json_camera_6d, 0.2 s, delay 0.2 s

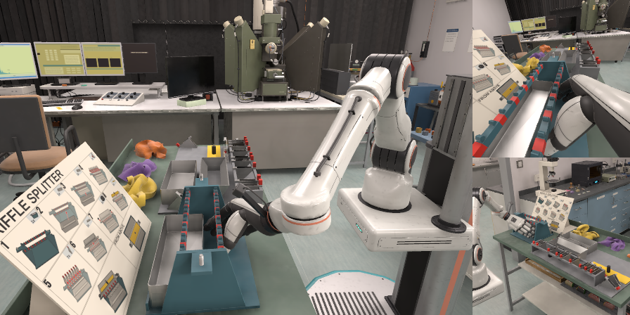R -62 216 740, -65 72 25, -5 -37 93, 136, tips 22 -14 175, 31 147 178, 5 147 178, -18 148 173, -38 141 149. Base. Camera 509, 1 -94 -35
{"arm": {"position": [-0.062, 0.216, 0.740], "rotation": [-0.760, -0.591, -0.270, -0.046, -0.366, 0.930], "gripper": 0.136, "thumb": [0.022, -0.014, 0.175], "index": [0.031, 0.147, 0.178], "middle": [0.005, 0.147, 0.178], "ring": [-0.018, 0.148, 0.173], "little": [-0.038, 0.141, 0.149]}, "base": [0.000, 0.000, 0.000]}

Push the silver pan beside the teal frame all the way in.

{"arm": {"position": [-0.066, 0.216, 0.739], "rotation": [-0.758, -0.595, -0.267, -0.046, -0.360, 0.932], "gripper": 0.132, "thumb": [0.023, -0.009, 0.176], "index": [0.031, 0.147, 0.177], "middle": [0.006, 0.147, 0.178], "ring": [-0.018, 0.148, 0.173], "little": [-0.040, 0.146, 0.146]}, "base": [0.000, 0.000, 0.000]}
